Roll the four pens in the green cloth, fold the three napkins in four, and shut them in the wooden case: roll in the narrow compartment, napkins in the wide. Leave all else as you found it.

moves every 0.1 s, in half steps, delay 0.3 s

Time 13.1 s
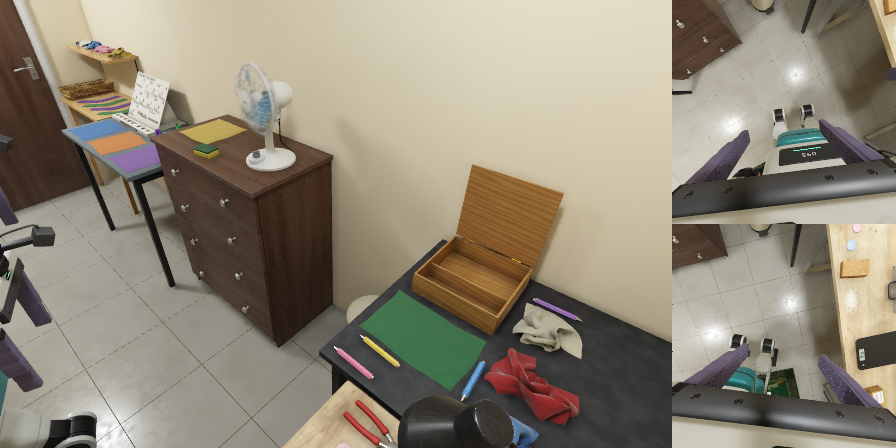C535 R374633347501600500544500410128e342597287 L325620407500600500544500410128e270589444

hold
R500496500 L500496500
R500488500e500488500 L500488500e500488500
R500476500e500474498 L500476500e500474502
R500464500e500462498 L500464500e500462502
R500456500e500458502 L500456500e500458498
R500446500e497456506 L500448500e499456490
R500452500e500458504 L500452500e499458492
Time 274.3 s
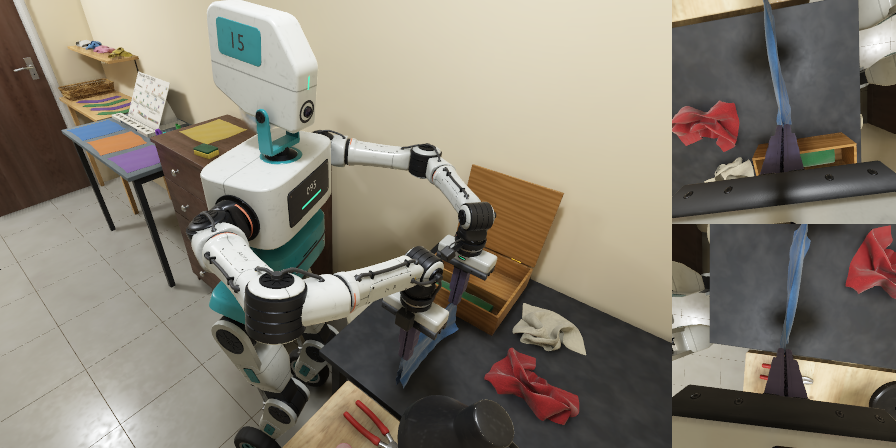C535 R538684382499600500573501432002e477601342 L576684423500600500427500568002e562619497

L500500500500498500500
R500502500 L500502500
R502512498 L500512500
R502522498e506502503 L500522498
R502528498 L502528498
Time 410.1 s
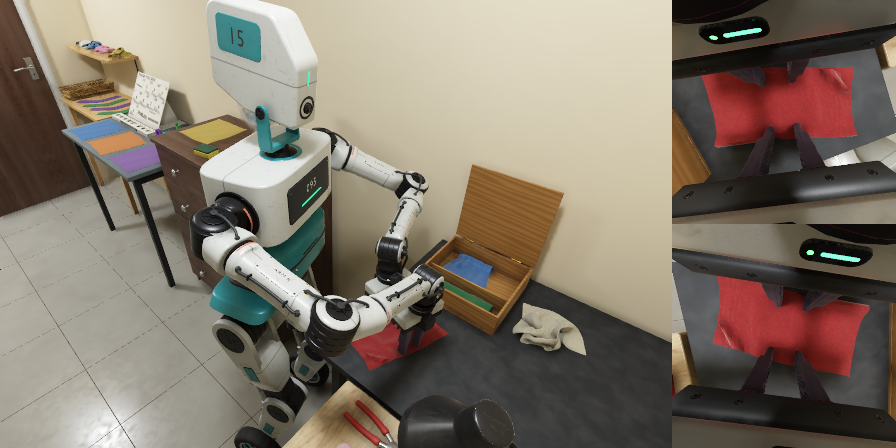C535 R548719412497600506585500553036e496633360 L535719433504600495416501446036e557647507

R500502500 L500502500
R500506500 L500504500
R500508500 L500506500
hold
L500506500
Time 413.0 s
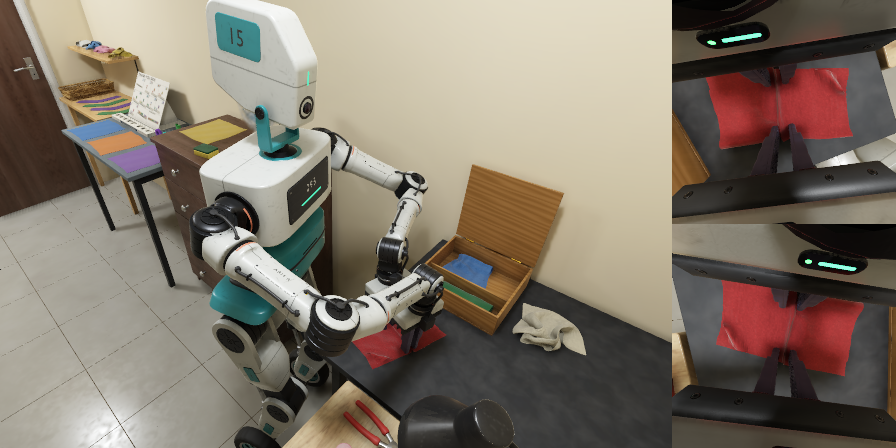C535 R548719412497600506585499553013e496633360 L535719432503600495415500447014e557647507

R498506500502500502497 L502506502500500500495
R498506500502500502497
hold
hold
R500508500500500500497 L500506502502500498497
hold
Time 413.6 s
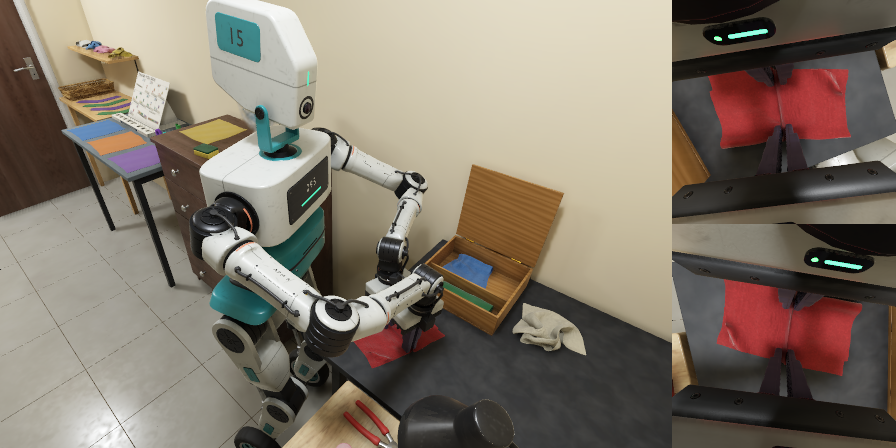C535 R548719412497600506585499553010e496633360 L535719432503600494415499447008e557647507

R498506498 L500506502500500500503
hold
R500506500500500502495 L500506502500500500495
hold
hold
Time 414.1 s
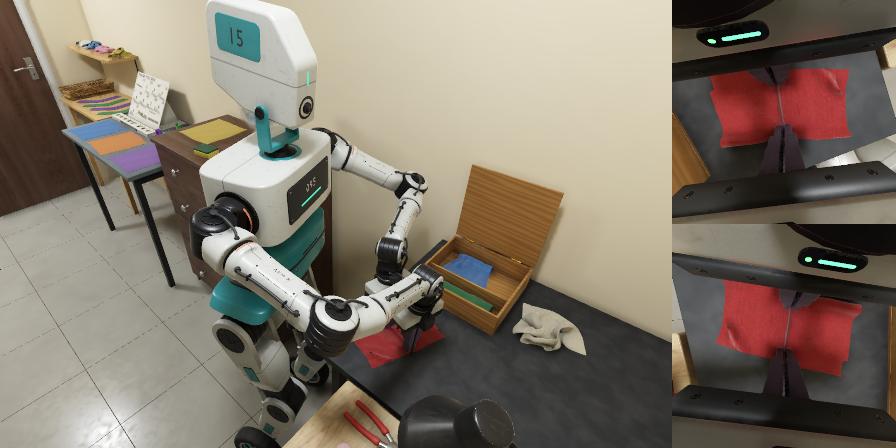C535 R548719412497600506585499553004e496633360 L535719432504600494415500447004e557647507

hold
hold
R498506498
hold
hold
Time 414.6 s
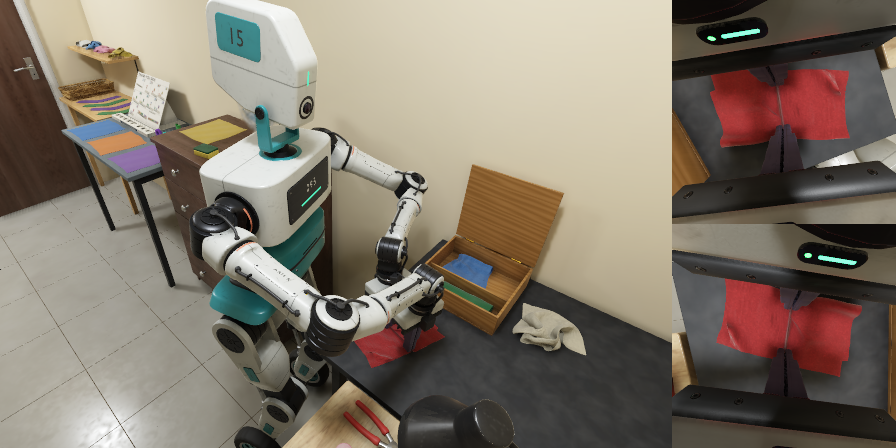C535 R548719413497600506585500553002e496633360 L535719432504600494415500447002e557647507

R498506500500500500500
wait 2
R498500498 L500500502
R498492498 L500494504
R500484498 L500484504502500500500
R500478500 L500478502
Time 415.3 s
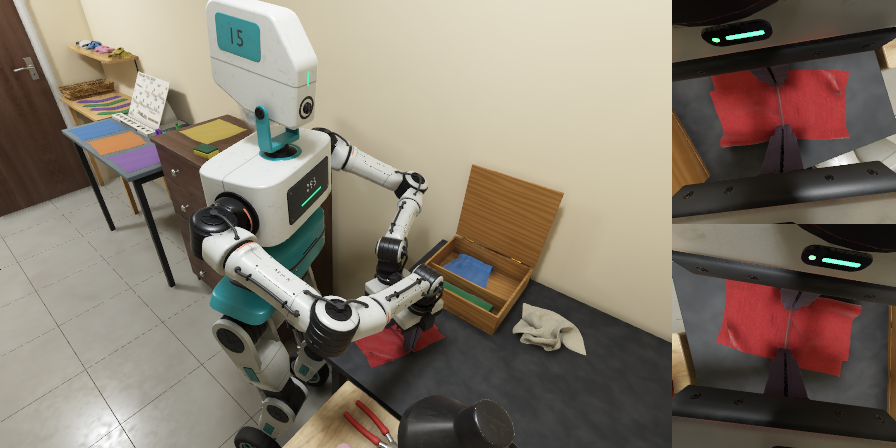C535 R548719413497600506585499553002e496633360 L535719432504600494415500447002e557647507

R500472498 L498472500
R502468498500500502500 L500468502
R502462498 L500462502
R500458498 L502458502502502502500
R500452496498502500500 L502452500502504502500
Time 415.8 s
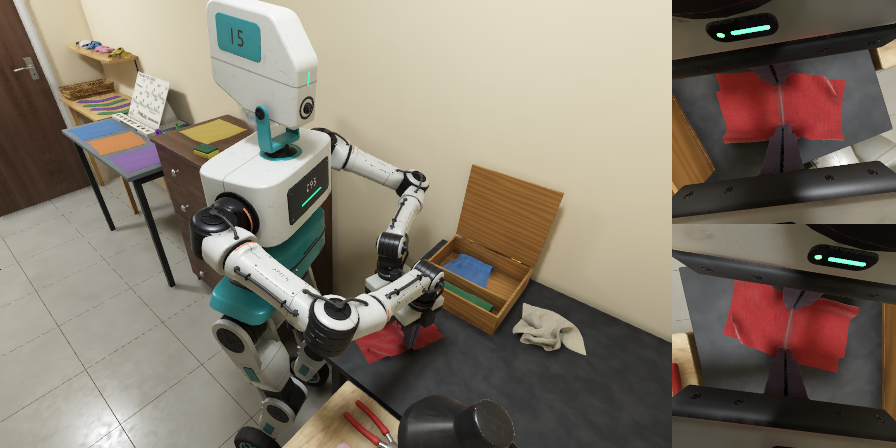C535 R548714412497600506585499553002e496631359 L535715433504600495415500447002e558645507

R503446494500504500500 L502446498500504500500
R503442492500506500500e499464492 L502442496500504500500
R505438490 L504438496502504500500
R505434489498504500500 L507434495502504500500
R505432489 L507434495500504500500
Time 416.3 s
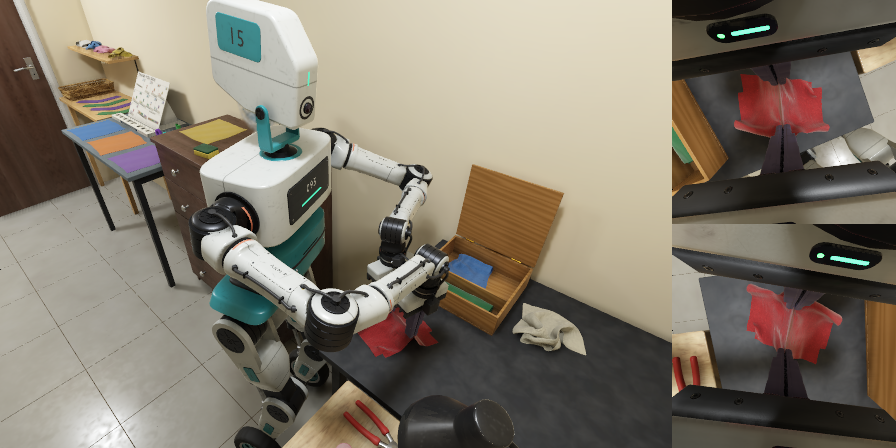C535 R548702412496600507585500552002e496626357 L536702433503600494414500448002e560640507

R505432489500504500500 L507434495500504500500e507462491
R505434489500504500500 L507436493502504500500e506456485
R505438489498504502500 L507438493502504500500e507442489
R503442488498504502500 L505442492e507442495
R505446490 L507450495500502502500e501456490
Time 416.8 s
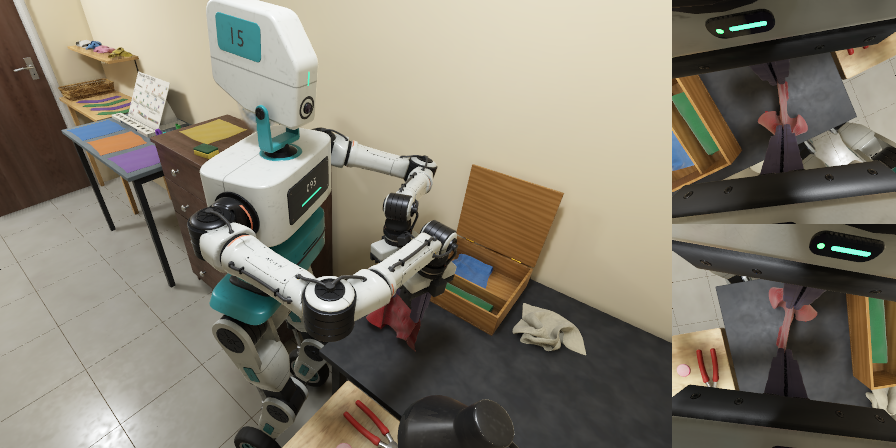C535 R549684410497600507587500549002e495616356 L538684431504600494412500452002e562631504

R505456490500502500500 L505458494
R503476494500502500500 L502476496502502500500
R502490496
L500500500
hold
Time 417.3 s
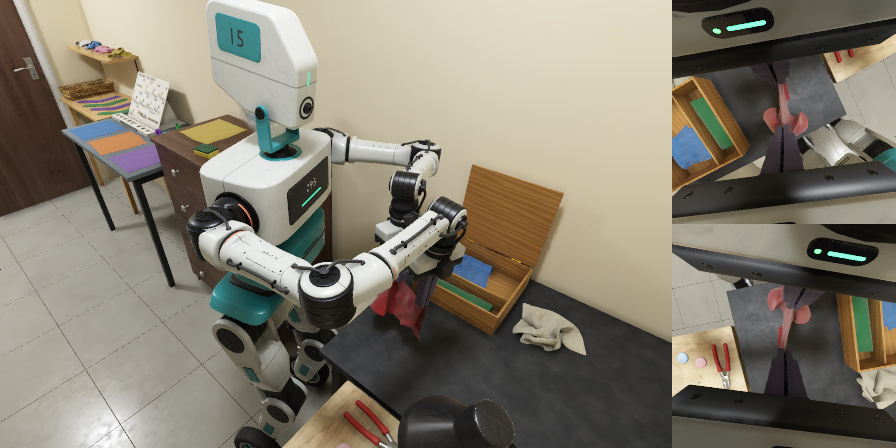C535 R550670408496600507589500547002e495609356 L539670429503600494411500454002e563619502

hold
hold
hold
hold
hold
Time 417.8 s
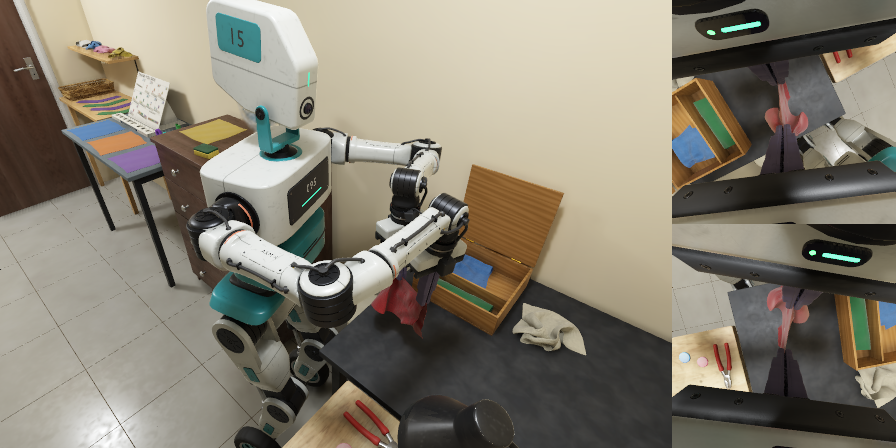C535 R550668407496600507589500546002e495608356 L539668429503600495411500454002e563618501

hold
hold
hold
hold
hold
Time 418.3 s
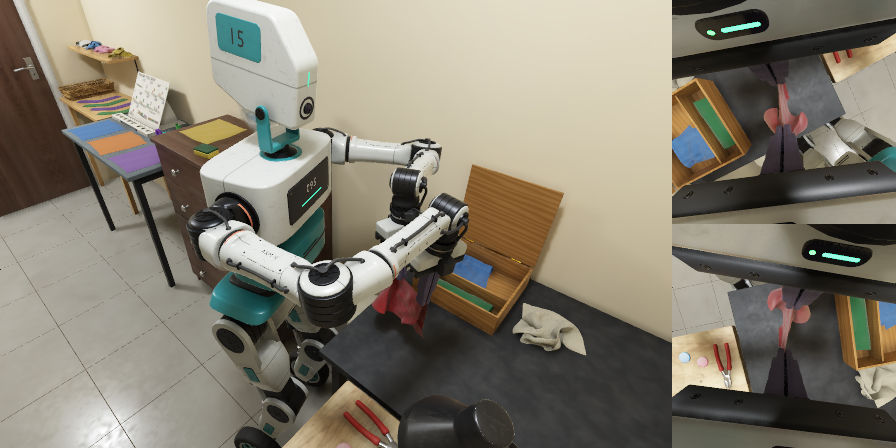C535 R550668407496600507589500546002e495608356 L539668429503600495411500454002e563618501

hold
hold
hold
hold
R498512502498498500500 L497510506500496500500
R497520508498494500500 L493520509498494500500
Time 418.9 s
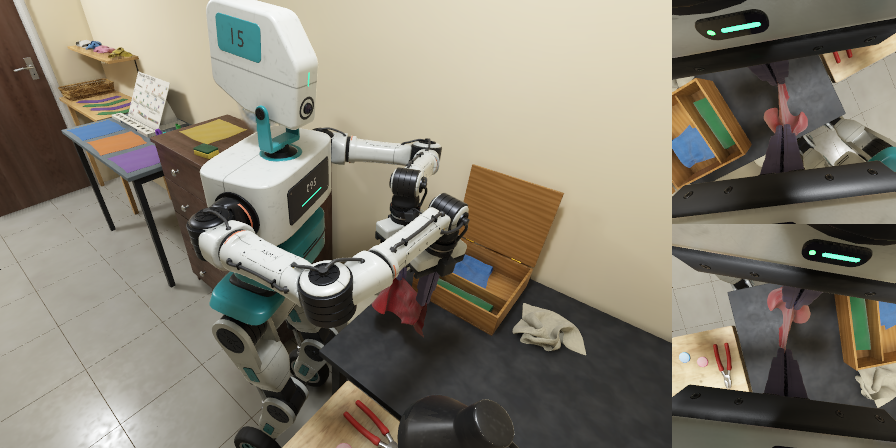C535 R550668407496600507589500546002e495608356 L539668429503600495411500454002e563618501

R499526510498492500500 L491526509498492500500
R501530510498492498500 L491530509500492500500
R501534508498492498500 L493532507500490500500
R504534504498490500500 L496534504500490502500
R508534501500490500500 L500536498500490502500
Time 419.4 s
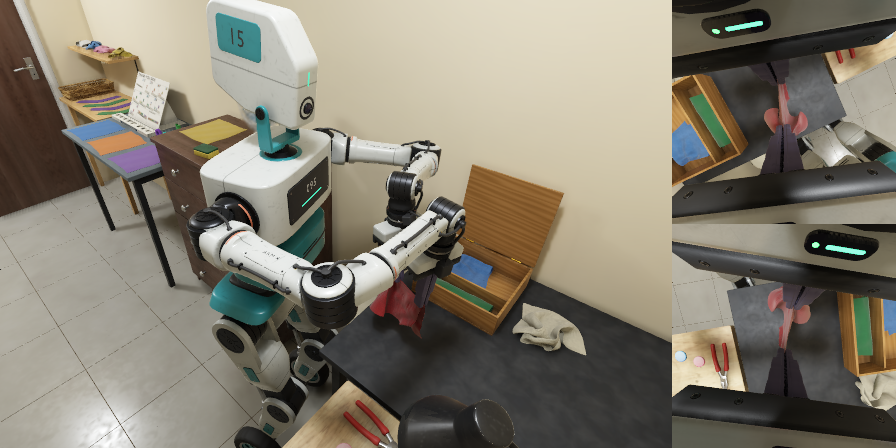C535 R550672409496600506587500550002e495610356 L538672430504600494413500450002e563620502

R515538496500490500500e504512504 L505538492500488500500
R519540488500490500500 L510540485500488500500
R524538483498488498500 L514540479500488500500
R526538479498488498500 L519540476500490500500
R526538479500490498500 L519540474500490500500
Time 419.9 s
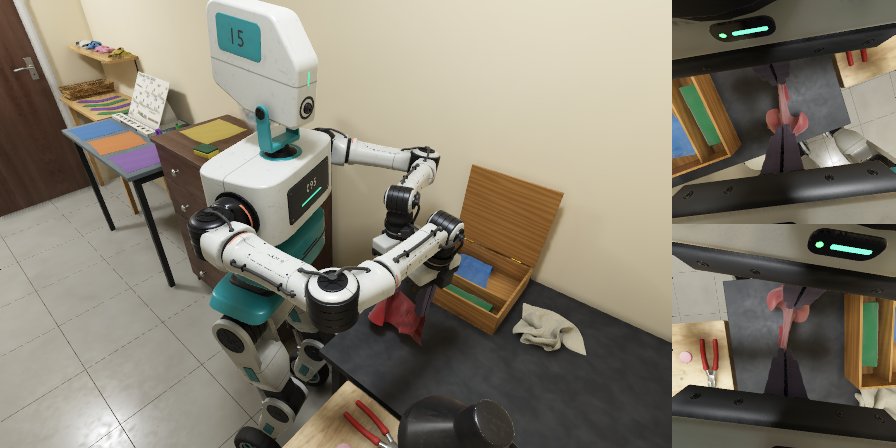C535 R552681410495600506582501558002e497614358 L538681430504600494418500442002e563624503

R526536479500494498500 L519540476500492500500
R526536479498494500500 L521540476500494500500
R526536479498494500500 L523538476500494500500
R526536479500494498500 L523538476500494500500
R526534479500494498500 L521538476498494500500
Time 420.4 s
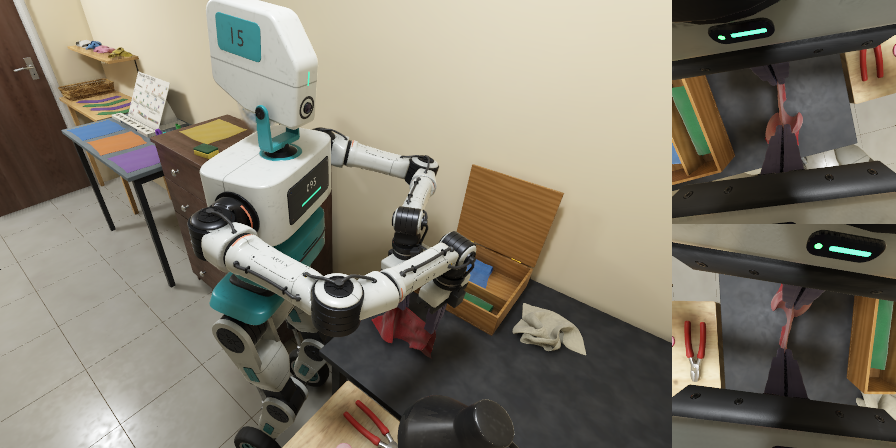C535 R559692404495600505577500564002e498619360 L543691423504600495424500436002e562629499

R524534479 L521538478498494498500
R522532480498498498500 L520536480
R520532482 L518536482500498500500
R520530484500498498500 L516534484
R518528484 L516532486500498500500
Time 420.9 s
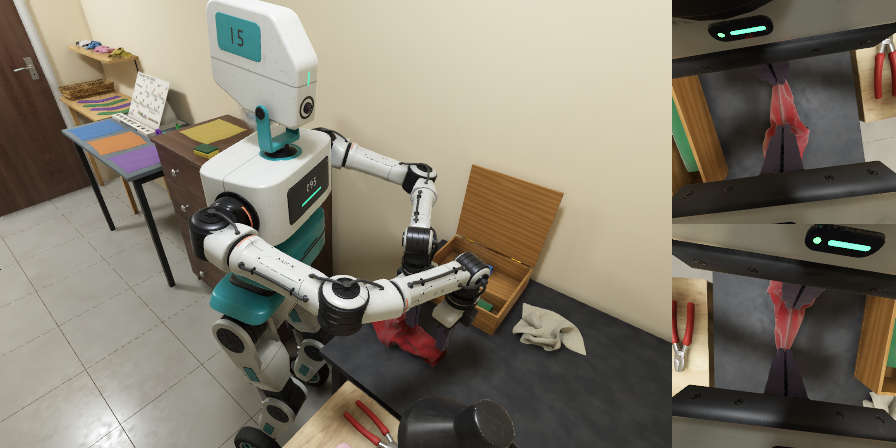C535 R565701399495600505573501568002e501625364 L549701417505600494427500432002e560634495

R516526486498498500500 L513530487
R515524488 L511528487
R513520489 L511524489
R509518489 L511520493500498500500
R507512495500498498500 L504514496
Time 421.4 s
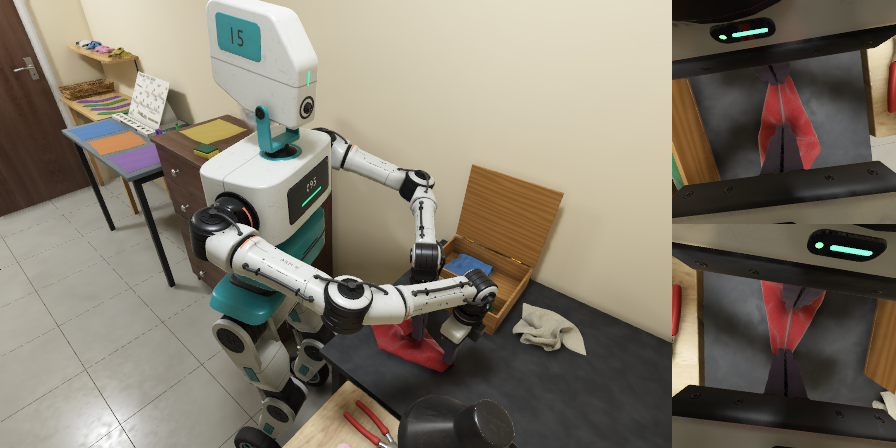C535 R570709395495600504572501569002e503629369 L553709413505600495428500431002e558637491

hold
L500504500
R500498498
R500498498500500500510 L500502500500500500510
R500500500500500500508 L500502502500500500508
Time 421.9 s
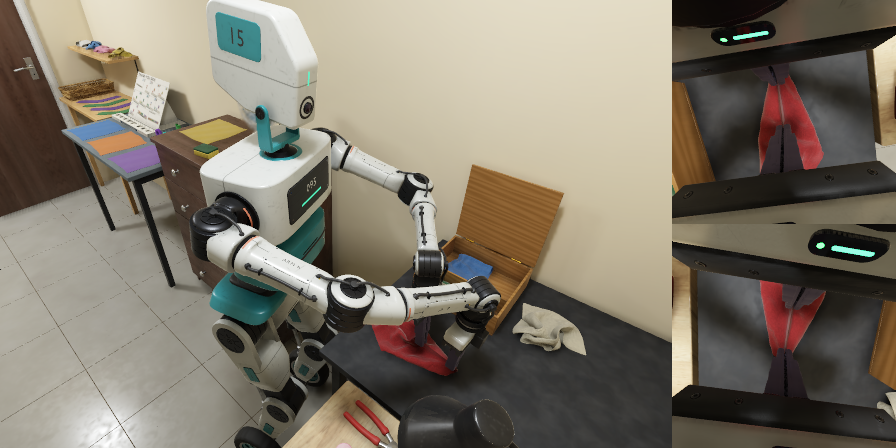C535 R572712394495600504572500570002e504631372 L555712411505600495428500430002e557639490

hold
hold
hold
hold
R500498500500500500510 L500498498500500500510
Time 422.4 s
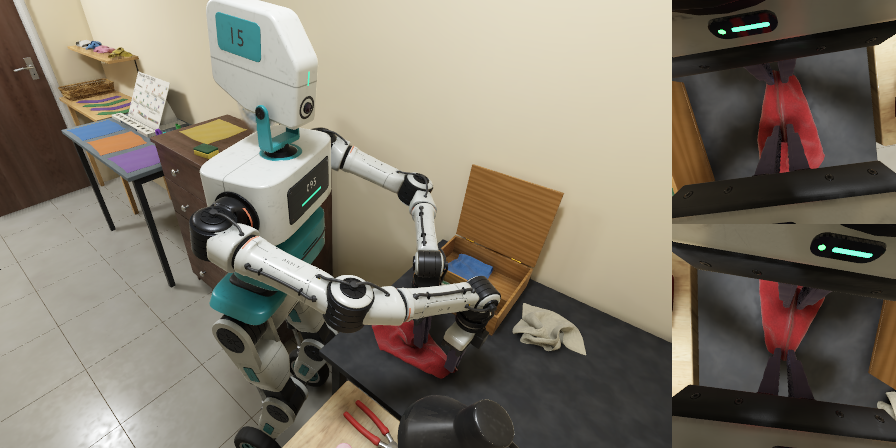C535 R572712393495600504572500570010e503631371 L555712411505600495428500430012e557639490

hold
R500500500
hold
hold
hold
R500500500500500500510 L500500500500500500510
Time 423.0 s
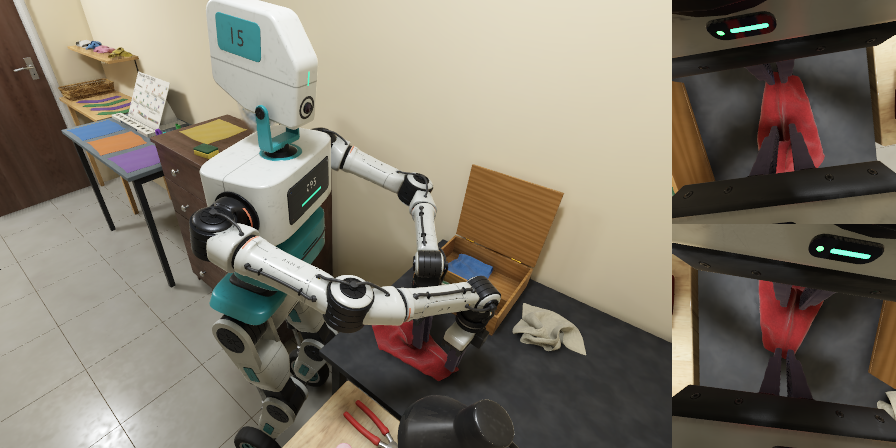C535 R572712393495600504572500570016e503631371 L555712411505600495428500430020e557639490

hold
hold
hold
R498484500500502500500e501484494 L502484504500504500500e506484503
R496466498498504500503 L501466508502506500504
R494458495498506500500 L501458512502508500500
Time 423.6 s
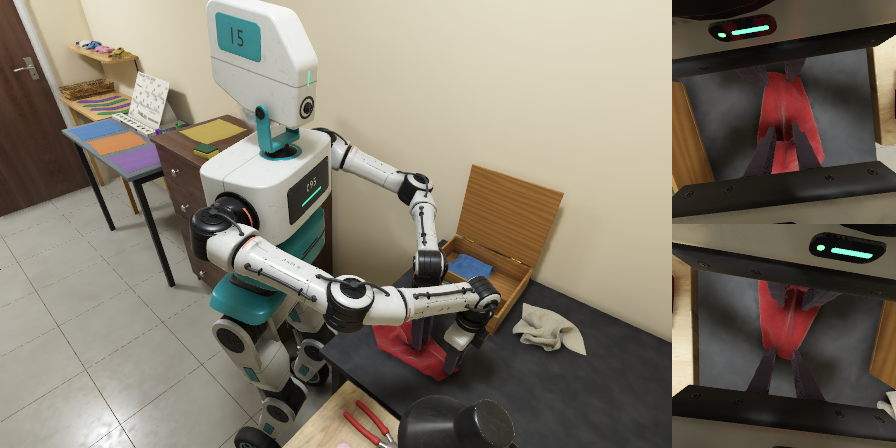C535 R572712393495600504572500570030e503631371 L555712411505600495428500430030e557639490

R492460495498508500500 L500460514502510500500
R490470495498510500500 L502470516502514500500
R489480495498514500500 L502480518502520502500
R483488494498520500500 L500488522504524502500
R478492496498522500500 L501492526504528500500
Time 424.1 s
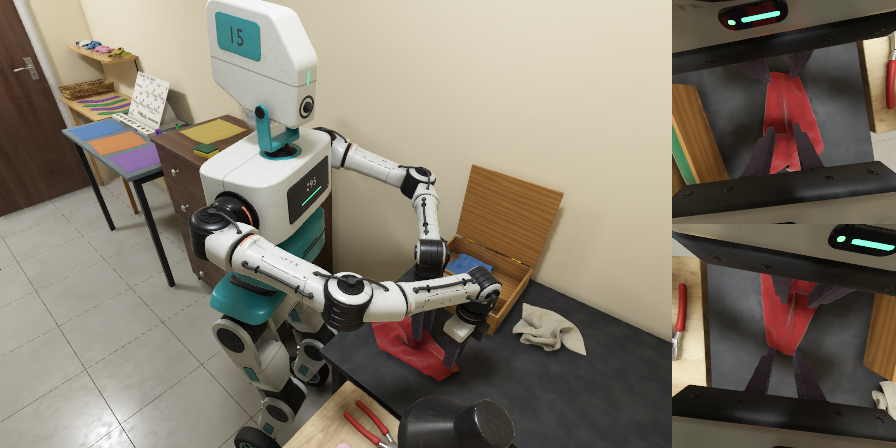C535 R571704393496600503575501566033e502626368 L555704413504600495424500435034e559634491

R472492495498524500500 L501492530502532500500
R466492496498528500500 L500492534502532500500
R462492500498528500500 L498494538502532502500
R458494499498528500500e473490467 L498494540502534502500
R456496501498530500500e471486467 L498494540502536500500
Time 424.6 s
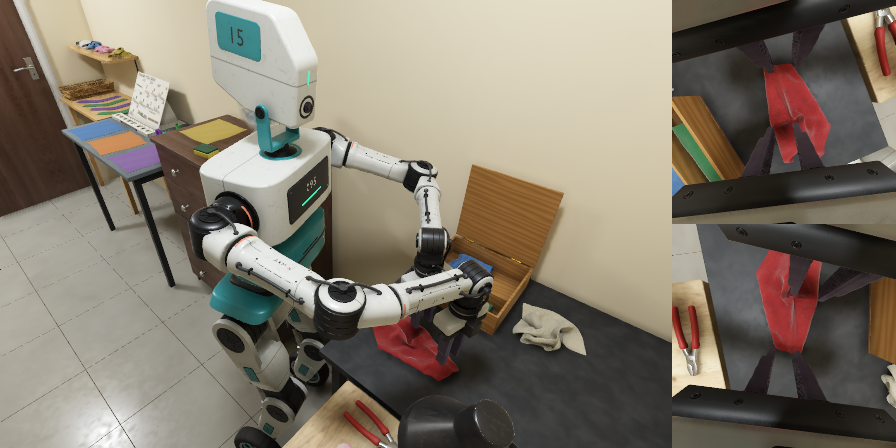C535 R566701391498600502586501552033e499624361 L555700420503600497411501455034e561632497

R453496503500530500500e471492469 L497496542504536500500
R453496507500530500500 L497498542504536502500
R453498509498530500500 L498498538504536502500
R457500511498532500500 L496500536502536500500
R460500514498532502500 L497500532502536500500e503488525
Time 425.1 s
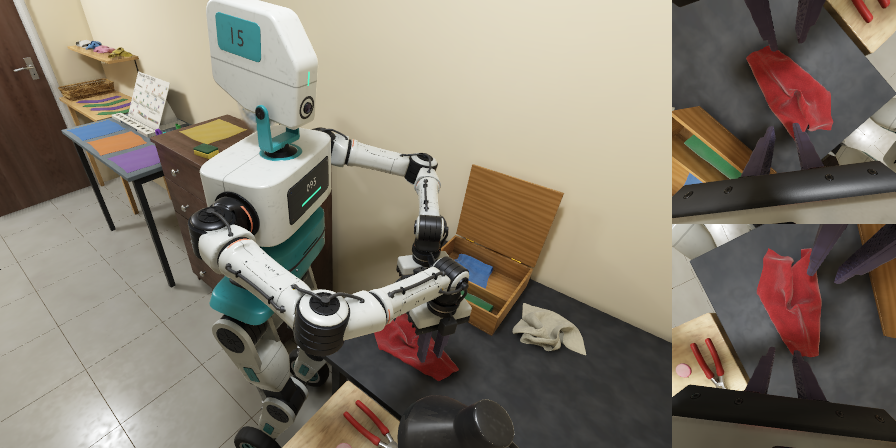C535 R554699391500600501597500526033e491622352 L555699431501600498401501486034e563630507

R462502518498534502500 L497500528502532500500
R461502524500534502500 L497502526502528500500
R459504530500534502500 L497504524500528500500
R460506536500534500500 L498504522500526500500
R462506538500532500500 L498506520500524500500
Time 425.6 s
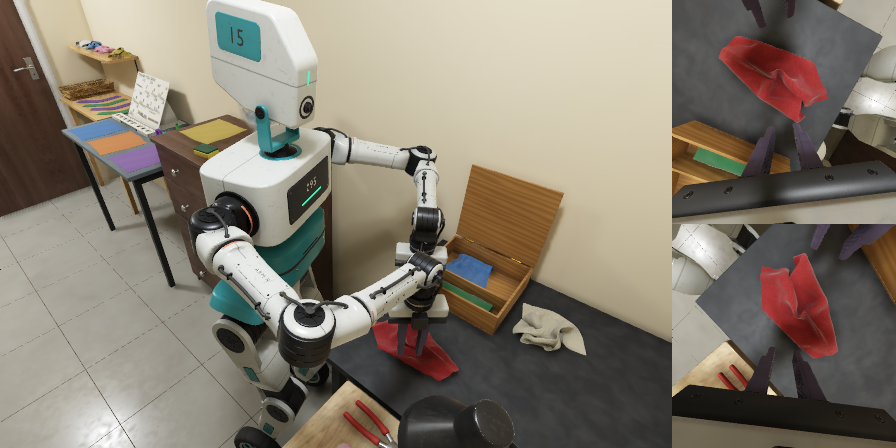C535 R543699395500600499600500496033e486622347 L554698440500600500402500520034e563628515

R461506540500530502500 L498508518500524500500
R463506540500528502500e509500507 L498508516500524500500
R467508541500526500500 L498506514502522500500
R470506537500524500500 L499506512502518500500
R472506535502522500500 L497506510500516500500
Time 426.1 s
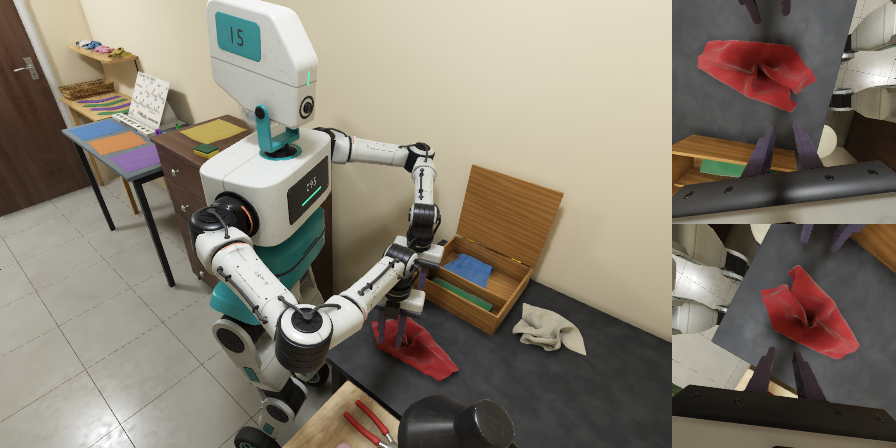C535 R531700404500600499594500466033e485624346 L553700446500600499410500543034e563628521

R474506533502520500500 L497506510500516500500
R479506530500516502500 L499506508500514500500
R488504517500508502500
R495502506500502500500
L500500500
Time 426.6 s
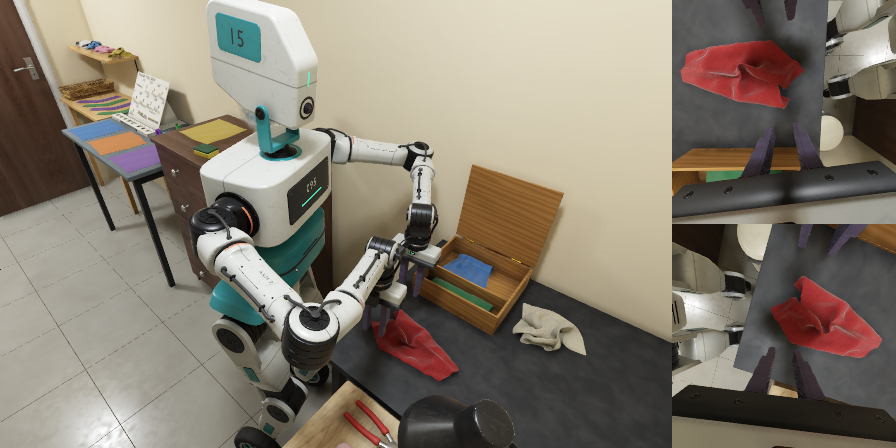C535 R523702414500600500584500446033e488625349 L552702449500600500419500559034e563629523

R500500500
R502500502500502500500
R504502504500508500500 L502500500
R503504506500514500503 L502500502500502500500
R505506511500520500500 L504502502
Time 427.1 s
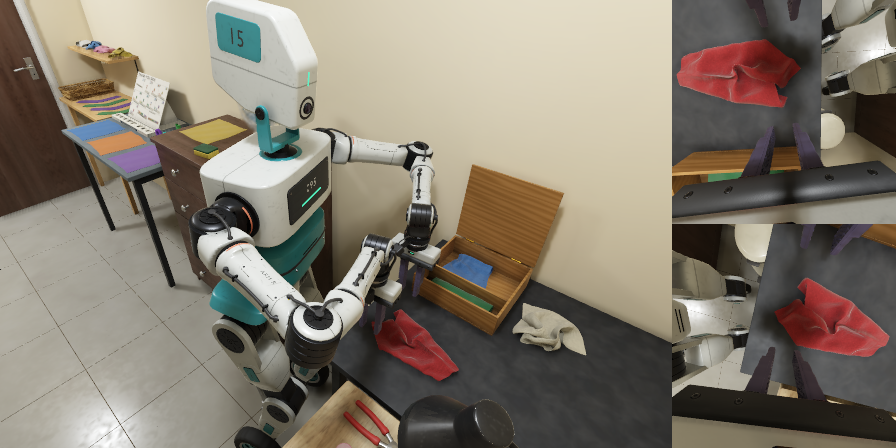C535 R521702416500600499582500443033e489626350 L552702450500600500421500561034e563629524

R507508513500524500500 L506502505
R508510515500528500500 L506502505500502500500
R508510515500530500500 L506502505
R508510515500532500500 L506502505
R510510517500534500500 L506502505500502500500
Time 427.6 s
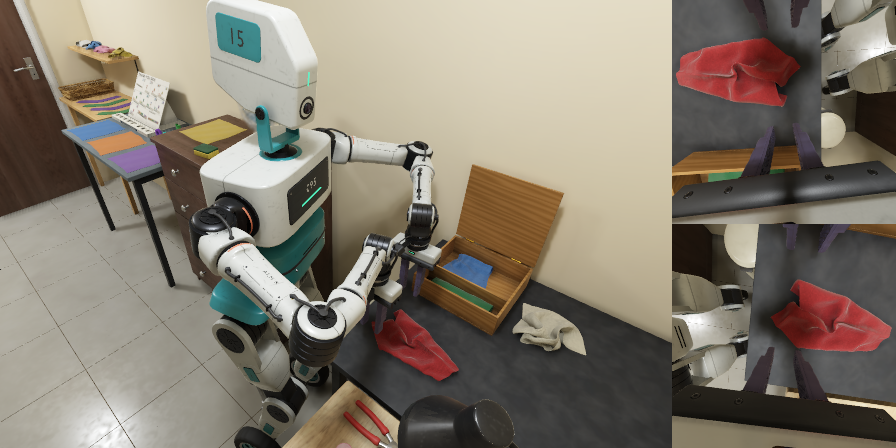C535 R523704418499600499573500431036e490628352 L553702450500600500421500562034e563629525

R510512517500534500500 L506504505
R510512517500534500500 L507504507500502500500
R510512517500536498500 L507502507
R508512517500534498500 L506502505500502500500
R508510517500532500500 L506502505
